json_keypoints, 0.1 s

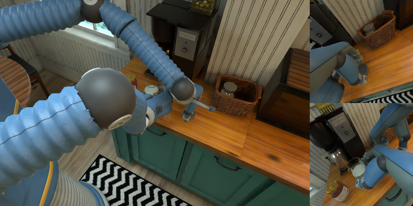R 667 252 997, 0 85 -53, 100 0 0, 66, tips 27 27 198, 42 119 200, 11 120 199, -19 69 90. L 814 106 980, 1 0 -100, -63 -78 0, 57, tips 26 -32 198, 42 -114 200, 11 -115 199, -18 -68 92. Camera 449 -438 1768, 21 62 -76, 96 -29 3
{"right": {"points": [667.1, 150.1, 1060.0, 623.5, 252.1, 997.0, 709.9, 252.2, 996.6], "thumb": [27.0, 27.0, 198.0], "index": [42.1, 119.2, 199.7], "middle": [10.9, 119.5, 199.1], "ring": [-18.6, 69.2, 89.9]}, "left": {"points": [813.1, 106.0, 1100.0, 789.5, 76.2, 979.8, 838.2, 136.0, 980.2], "thumb": [26.5, -31.5, 198.0], "index": [41.8, -114.4, 199.6], "middle": [11.0, -114.7, 199.3], "ring": [-18.4, -67.6, 91.7]}}

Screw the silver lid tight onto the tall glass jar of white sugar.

{"right": {"points": [667.0, 149.6, 1061.1, 630.7, 251.6, 998.2, 702.7, 251.7, 997.9], "thumb": [31.2, 58.1, 191.9], "index": [40.6, 102.8, 196.9], "middle": [10.9, 104.6, 195.2], "ring": [-18.6, 69.3, 89.8]}, "left": {"points": [811.0, 109.5, 1162.2, 792.7, 84.5, 1042.2, 828.5, 135.4, 1042.2], "thumb": [26.6, -37.0, 197.1], "index": [41.8, -112.1, 199.0], "middle": [11.0, -112.4, 198.7], "ring": [-18.4, -67.5, 91.7]}}
